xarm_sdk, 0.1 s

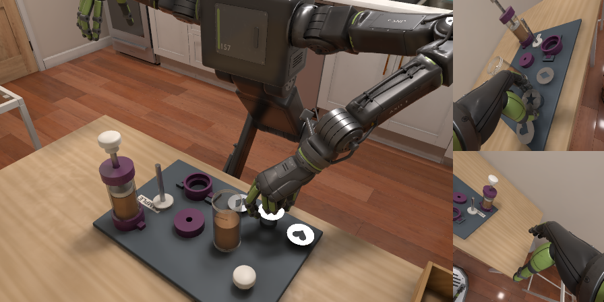R 356 -207 323, -1 0 -100, 100 0 -1, 96, tips 15 -12 123, 21 106 124, 4 106 125, -13 107 122, -28 104 102. L 442 290 58, 2 -1 -100, -69 72 -2, 49, tips 15 -13 124, 24 -77 126, 6 -78 125, -10 -41 60, -21 -40 54. Base. Camera 935 500 615, -66 -43 -61, -55 84 0
right.set_servo_cartesian([355.8, -207.0, 323.2, -179.6, 0.1, 90.0])
right.set_gripper_position(850)
right.move_thumb(15.0, -12.0, 123.1)
right.move_index(21.1, 105.6, 124.2)
right.move_middle(4.0, 106.3, 125.3)
right.move_ring(-12.5, 106.7, 121.6)
right.move_little(-28.1, 104.4, 102.2)
left.set_servo_cartesian([442.5, 290.5, 57.6, -178.7, 0.2, -136.0])
left.set_gripper_position(438)
left.move_thumb(15.1, -13.4, 124.3)
left.move_index(24.2, -77.4, 125.7)
left.move_middle(6.0, -78.3, 125.1)
left.move_ring(-10.0, -41.2, 59.6)
left.move_little(-21.3, -40.4, 53.9)
base.move(0.0, 0.0, 0.0)

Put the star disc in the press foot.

right.set_servo_cartesian([355.8, -207.2, 323.2, -179.6, 0.0, 90.0])
left.set_servo_cartesian([431.1, 256.0, 69.7, -178.7, -0.1, -136.0])
left.set_gripper_position(304)
left.move_thumb(15.1, -19.2, 123.6)
left.move_index(23.9, -74.3, 125.4)
left.move_middle(6.0, -74.6, 124.4)
left.move_ring(-10.5, -41.7, 59.2)
left.move_little(-21.2, -40.4, 54.2)
base.move(-0.2, 0.1, 0.0)
